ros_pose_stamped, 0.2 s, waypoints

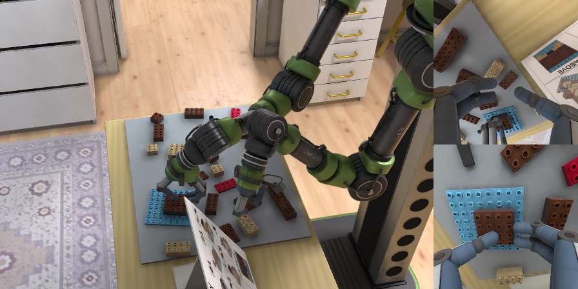R 637 124 42, 5 2 -100, -98 19 -4, 21, tips 0 -19 128, 12 19 131, -12 18 130. L 484 259 127, 1 0 -100, 65 76 0, 24, tips 0 21 130, 12 -20 130, -12 -20 130. Base. Camera 733 1135 1200, -14 -72 -68, -98 19 0
right_pose: {position: {x: 0.6370, y: 0.1239, z: 0.0417}, orientation: {x: -0.635, y: 0.772, z: -0.007, w: 0.026}}
right_gripper: {position: 0.0205}
right_thumb: {thumb_x: 0.0000, thumb_y: -0.0190, thumb_z: 0.1283}
right_index: {index_x: 0.0115, index_y: 0.0190, index_z: 0.1306}
right_middle: {middle_x: -0.0115, middle_y: 0.0183, middle_z: 0.1299}
left_pose: {position: {x: 0.4837, y: 0.2589, z: 0.1273}, orientation: {x: 0.348, y: 0.938, z: -0.001, w: 0.004}}
left_gripper: {position: 0.0239}
left_thumb: {thumb_x: 0.0000, thumb_y: 0.0209, thumb_z: 0.1299}
left_index: {index_x: 0.0115, index_y: -0.0201, index_z: 0.1303}
left_middle: {middle_x: -0.0115, middle_y: -0.0201, middle_z: 0.1304}
base: {forward: 0.0000, left: 0.0000, turn_left: 0.000}

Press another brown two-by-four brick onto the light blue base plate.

right_pose: {position: {x: 0.5865, y: 0.0724, z: 0.0817}, orientation: {x: -0.285, y: 0.884, z: 0.259, w: 0.264}}
right_gripper: {position: 0.0233}
right_thumb: {thumb_x: 0.0000, thumb_y: -0.0200, thumb_z: 0.1293}
right_index: {index_x: 0.0115, index_y: 0.0188, index_z: 0.1306}
right_middle: {middle_x: -0.0115, middle_y: 0.0193, middle_z: 0.1309}
left_pose: {position: {x: 0.4879, y: 0.2276, z: 0.1523}, orientation: {x: 0.062, y: 0.944, z: -0.156, w: 0.282}}
left_gripper: {position: 0.0240}
left_thumb: {thumb_x: 0.0000, thumb_y: 0.0210, thumb_z: 0.1300}
left_index: {index_x: 0.0115, index_y: -0.0202, index_z: 0.1302}
left_middle: {middle_x: -0.0115, middle_y: -0.0203, middle_z: 0.1301}
base: {forward: 0.0001, left: 0.0001, turn_left: 0.000}
